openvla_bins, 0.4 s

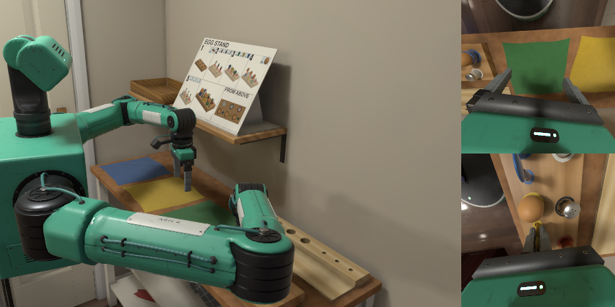R 42 303 1077, -4 93 35, 81 -18 56, 9. L -161 89 1336, -4 93 35, -39 -34 86, 110. Base. Camera 741, 3 -93 -35

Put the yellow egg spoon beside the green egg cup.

128 128 128 128 128 128 69 128 128 128 128 128 128 255 128 128 128
